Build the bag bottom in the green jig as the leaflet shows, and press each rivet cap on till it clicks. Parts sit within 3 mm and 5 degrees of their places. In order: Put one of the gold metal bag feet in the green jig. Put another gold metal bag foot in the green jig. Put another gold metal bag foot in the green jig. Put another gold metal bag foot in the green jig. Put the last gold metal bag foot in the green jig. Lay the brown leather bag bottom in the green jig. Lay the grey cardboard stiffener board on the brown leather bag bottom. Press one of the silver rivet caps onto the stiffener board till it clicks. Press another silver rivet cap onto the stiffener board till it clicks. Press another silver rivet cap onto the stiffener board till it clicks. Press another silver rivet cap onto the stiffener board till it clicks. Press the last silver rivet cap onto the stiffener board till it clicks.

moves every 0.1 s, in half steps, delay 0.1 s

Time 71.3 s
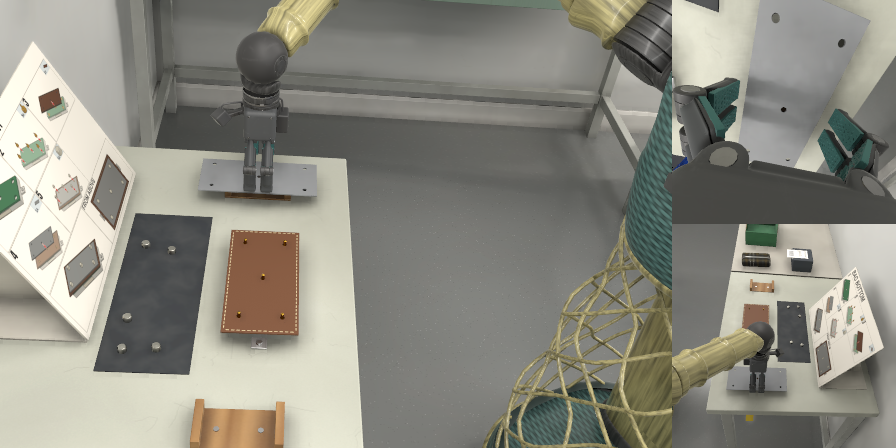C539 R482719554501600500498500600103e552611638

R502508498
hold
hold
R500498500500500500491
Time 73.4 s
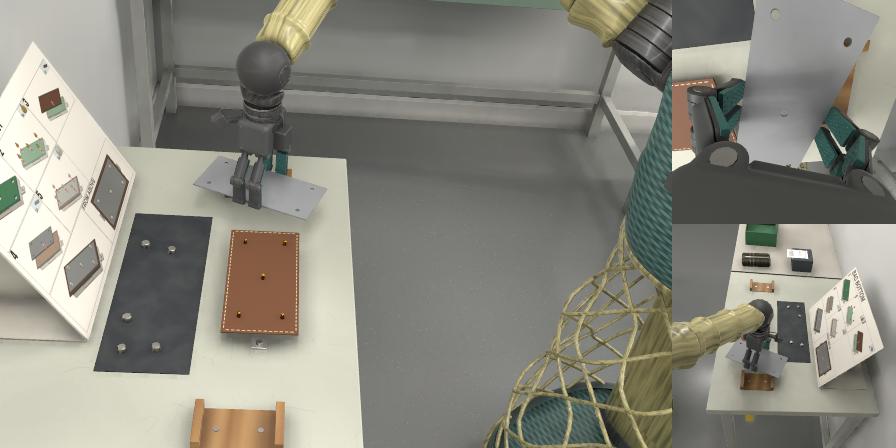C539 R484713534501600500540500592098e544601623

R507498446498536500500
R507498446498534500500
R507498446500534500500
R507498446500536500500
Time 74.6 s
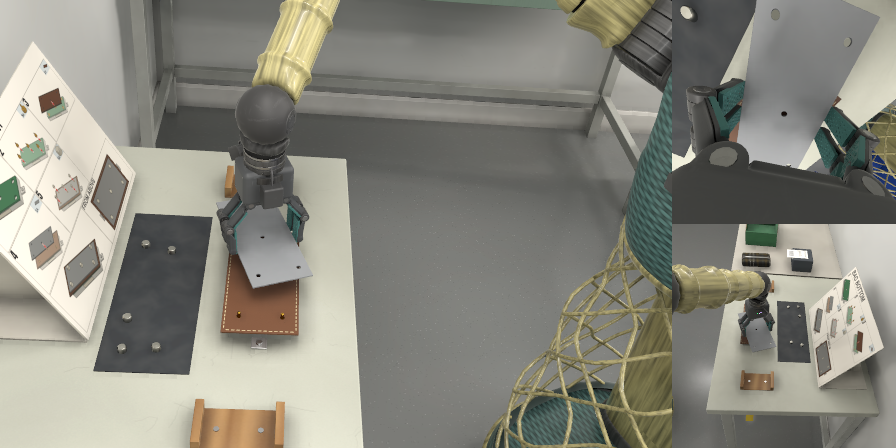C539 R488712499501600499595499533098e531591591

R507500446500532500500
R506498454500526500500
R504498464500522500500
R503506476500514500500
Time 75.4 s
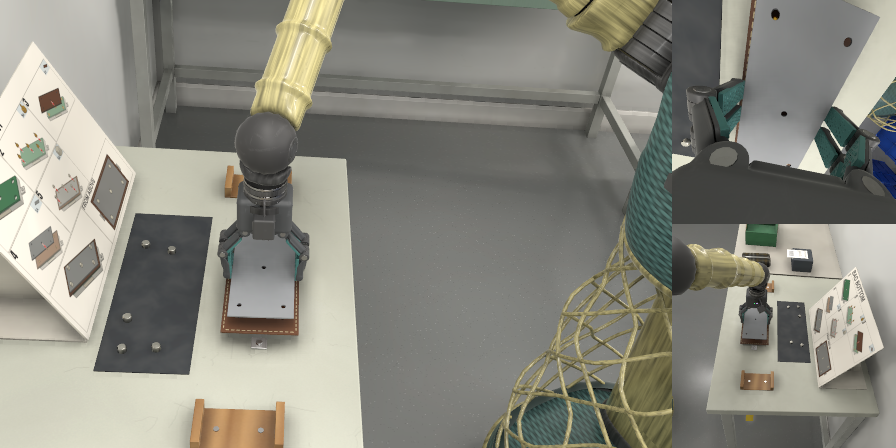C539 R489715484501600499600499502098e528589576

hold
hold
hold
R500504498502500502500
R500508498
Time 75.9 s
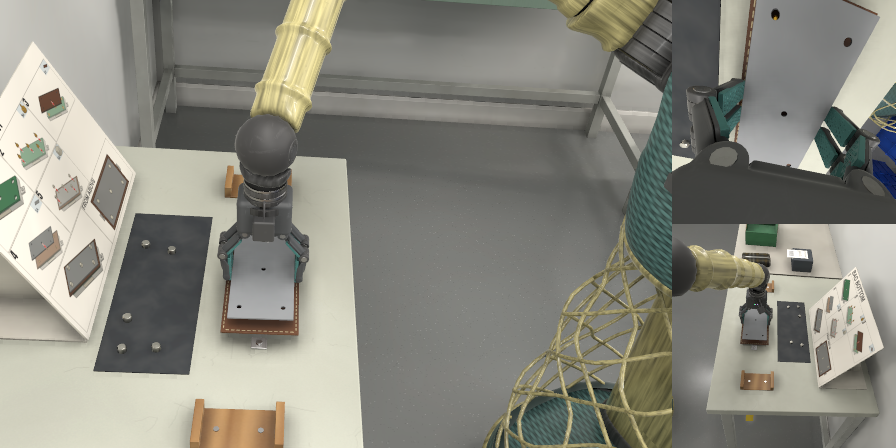C539 R489715484501600498600499502098e528589576

R502512498502500502500
R502512500
R502512500
R500510500
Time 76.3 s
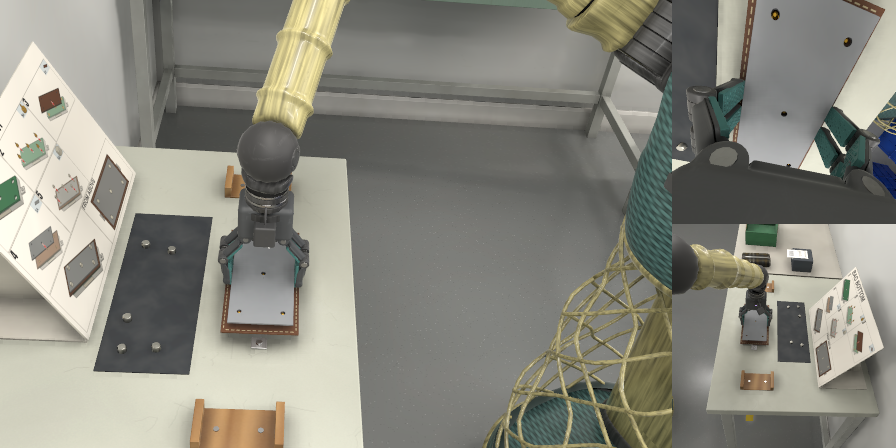C539 R489718484500600499600500502098e527590574

R500506500
hold
hold
R500498500500500500510
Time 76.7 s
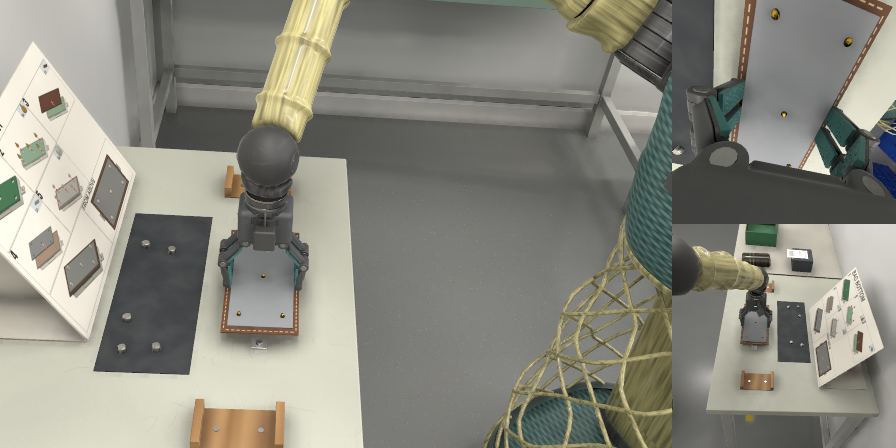C539 R489719484500600500600500502098e527591574

R500498500500500500508
hold
hold
R502498498
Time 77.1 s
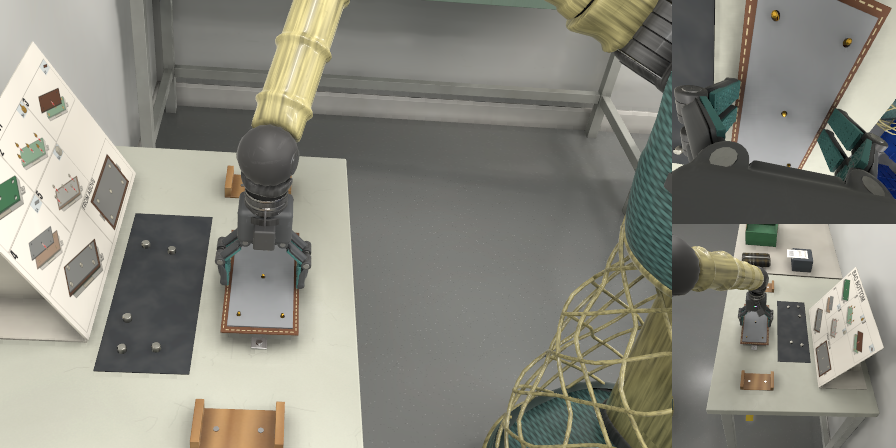C539 R489719484500600499600500502106e527590574

R502488498
R500476498
R495468495
R488468486500500500460
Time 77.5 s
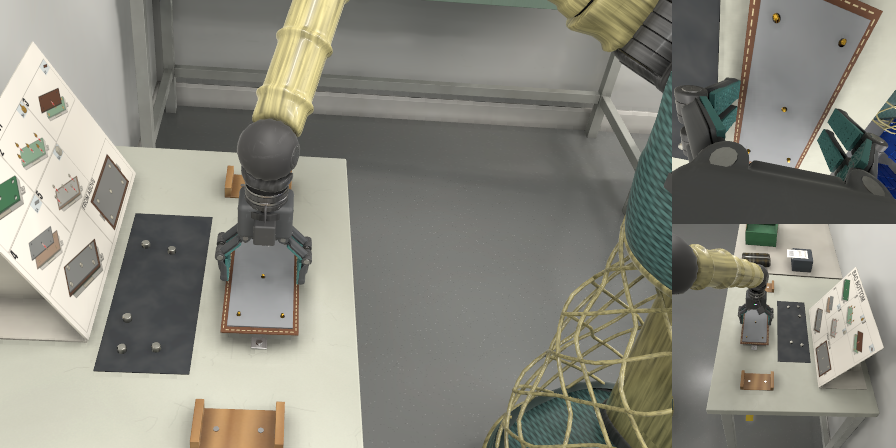C539 R489716484500600499600500502106e527589575

R473480472500500500460
R457492458500500500460
R442500444500500500460e483520439
R432502433500500500460e481526425
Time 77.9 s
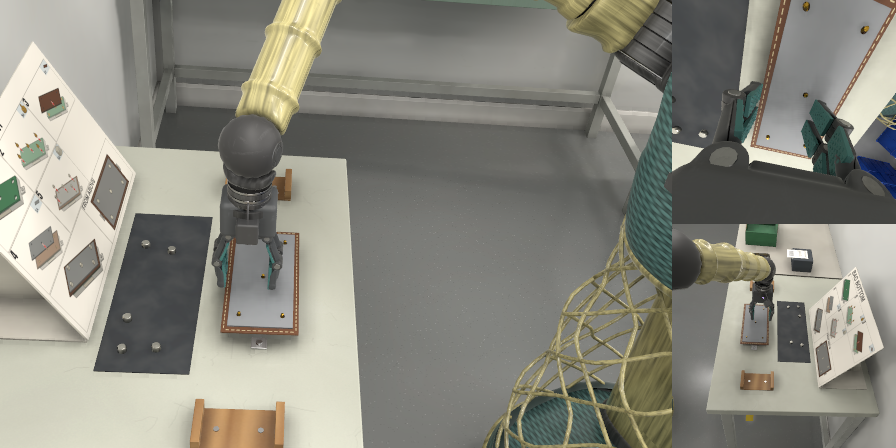C539 R482712477500600499600500502059e527590571

R428500429500500500473
R426500428500500502500
R426502430
R428506433
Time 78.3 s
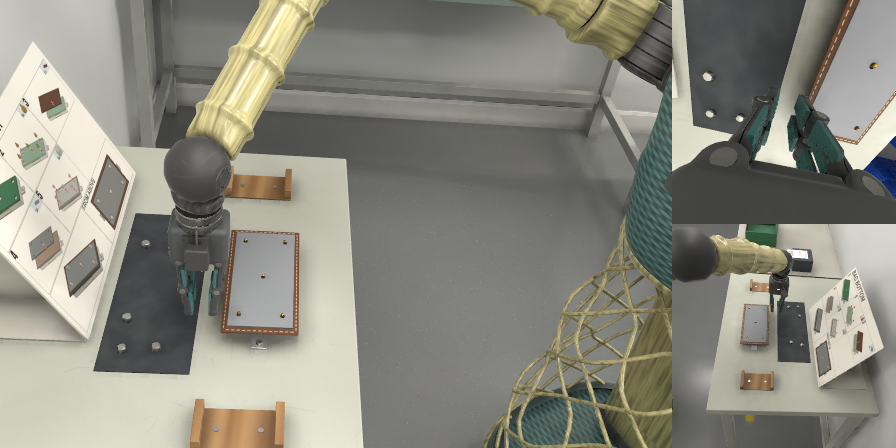C539 R466712462500600500600500502022e522597554

R439512442
R451518454
R471522472
R487520488
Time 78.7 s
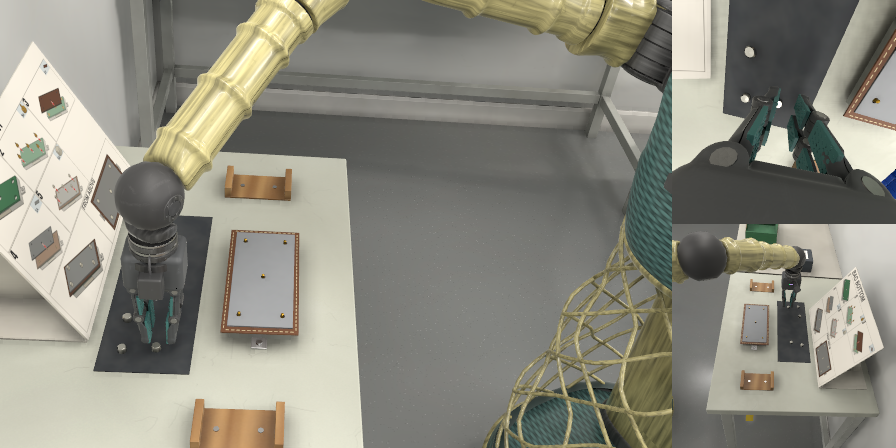C539 R454716451501600500600499502022e520607539

R497512496
R500504500
hold
hold
R500508500
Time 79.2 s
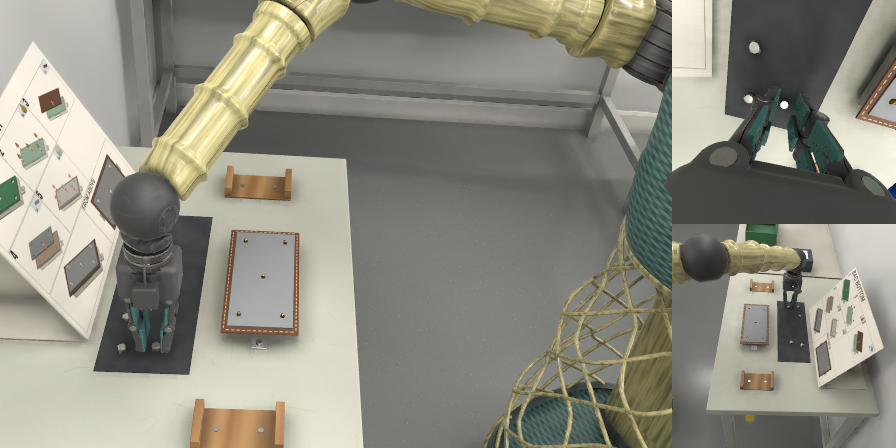C539 R453718450500600499600500502022e520610537

R500518500
R500522500
R500518500498500500500
R500510500
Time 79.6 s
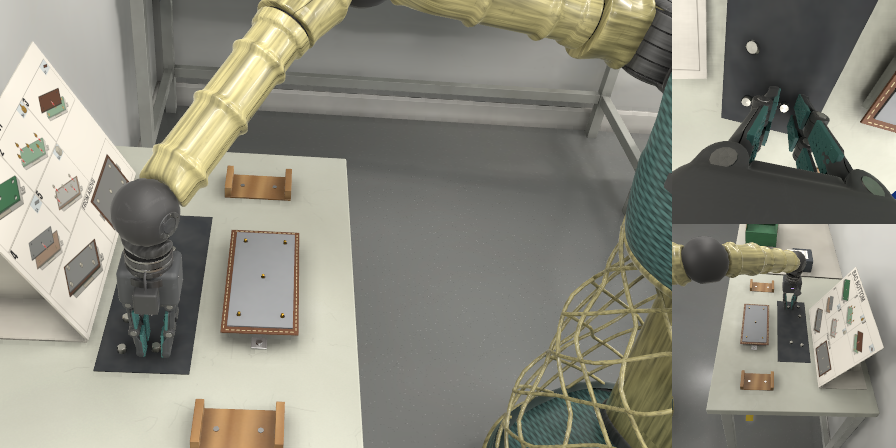C539 R453721450500600499600500502022e519612536

hold
hold
R502500500500500500478
hold
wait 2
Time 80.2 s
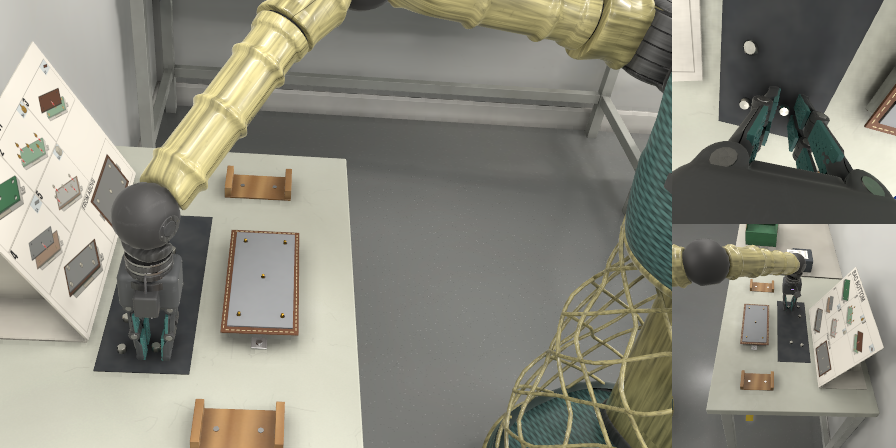C539 R453723450500600498600500502022e519613537

hold
hold
hold
hold
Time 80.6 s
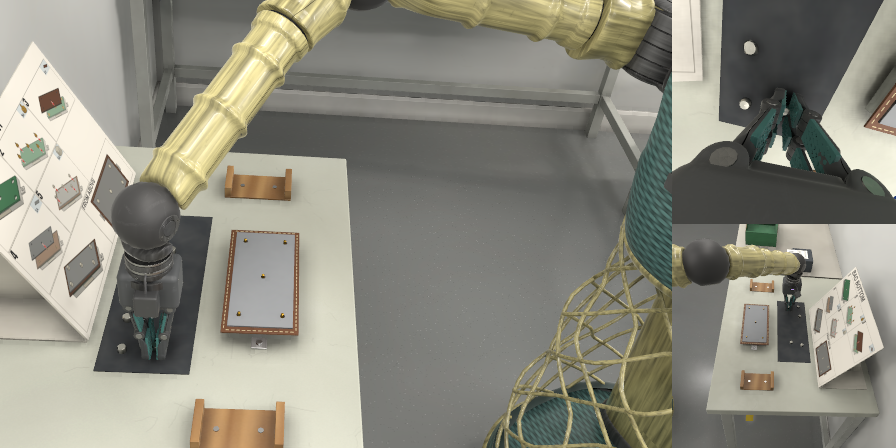C539 R453722450500600498600500502008e519613537

R500496498
R500486498
R502472500
R504454500e507466505
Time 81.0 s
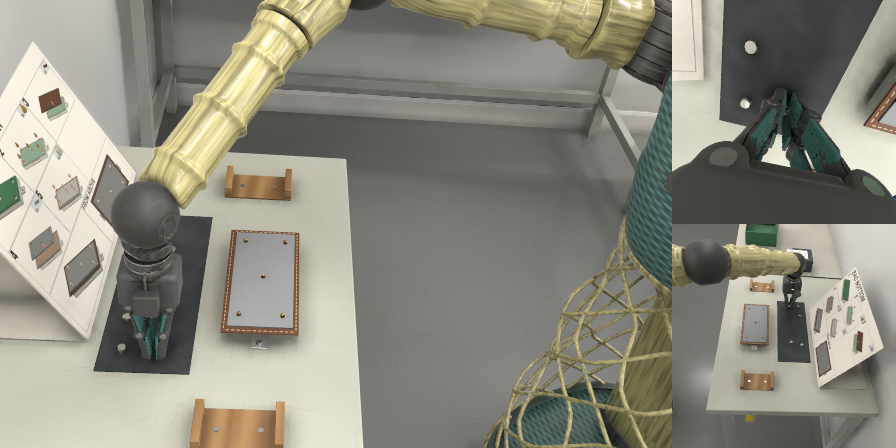C539 R453722450500600498600500502007e519613537

R510442501
R530454506
R549472514
R574488523
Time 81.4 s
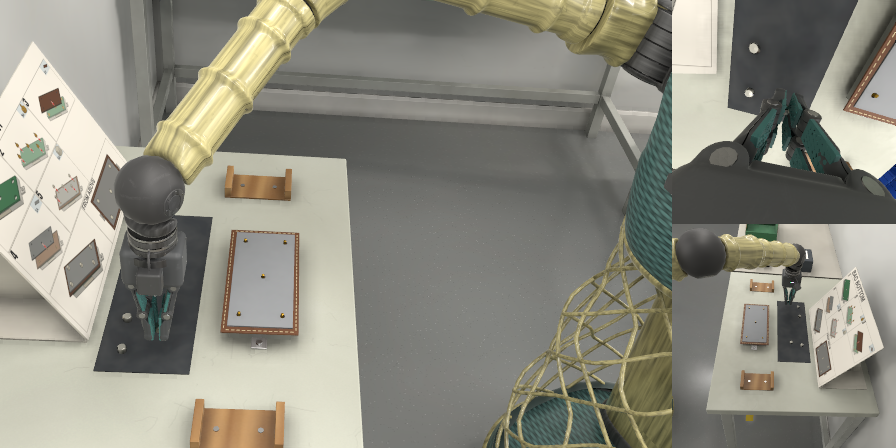C539 R455712450500600498600500502007e521604540

R591494528
R601498531
R603496529
R601498529e518454534
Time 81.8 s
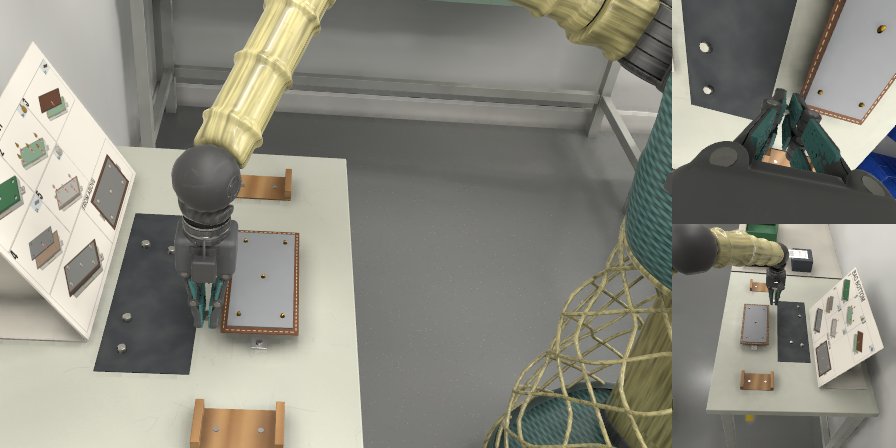C539 R474710456499600498600501502007e523594550

R593498528
R578500522
R559504515
R533516510
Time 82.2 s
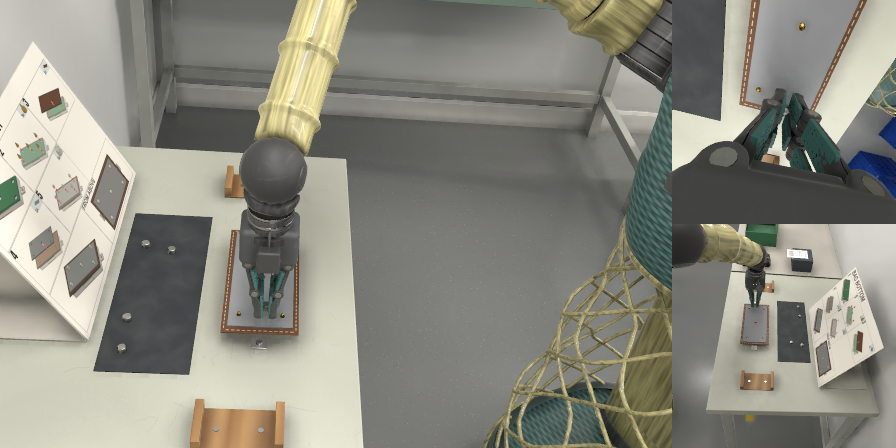C539 R494710462499600498600501502007e527585557

R513524506
R504520500
R502514498
R500510500
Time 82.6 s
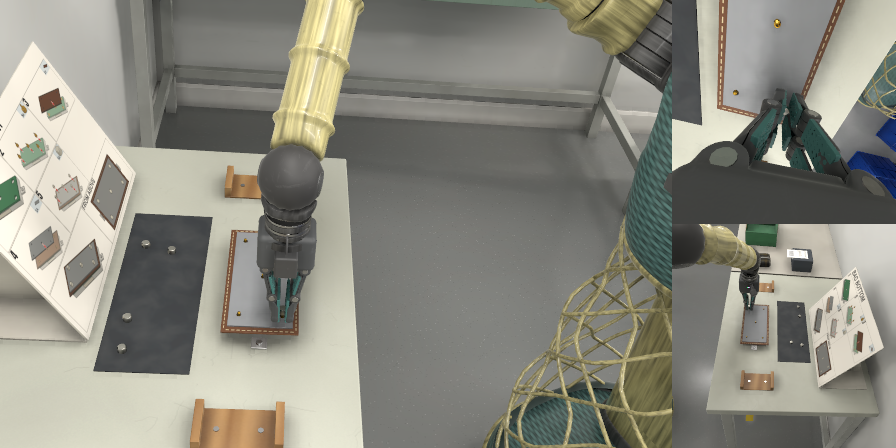C539 R498714463500600499600500502007e527586557

R500510500
hold
hold
R500508500
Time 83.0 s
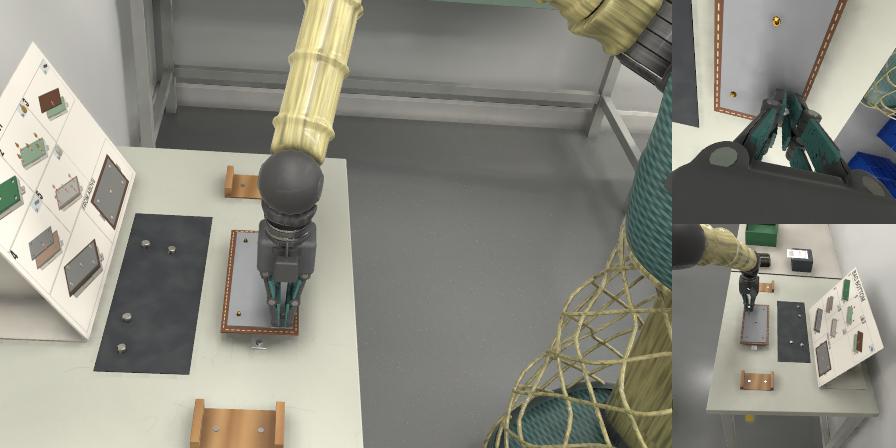C539 R498715463500600499600500502007e527587557

R500514500
R500518500
R500522500
R502526500
